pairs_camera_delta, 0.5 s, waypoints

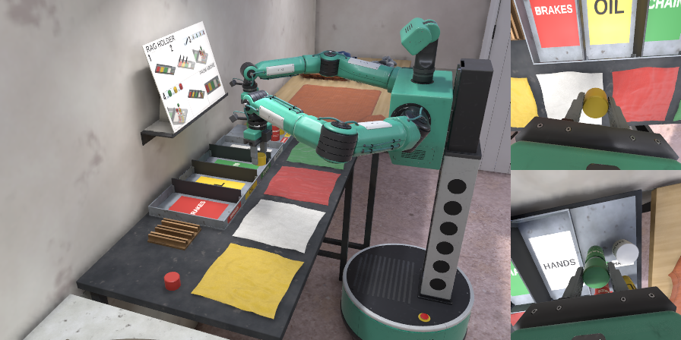R -21 -254 2148, 3 88 47, 36 -45 82, 44. L 13 -41 1629, 4 88 47, 56 -41 72, 42. Base. Camera 922, -3 -88 -47

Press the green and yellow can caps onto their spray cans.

R: position x=+0 y=+9 z=+4 rotation rx=-0.1 ry=+0.2 rz=-0.3 grip=-3 | L: position x=+0 y=-1 z=+1 rotation rx=-0.2 ry=-0.6 rz=-0.6 grip=-3 | base forward=+0 left=+0 turn_left=+0.0
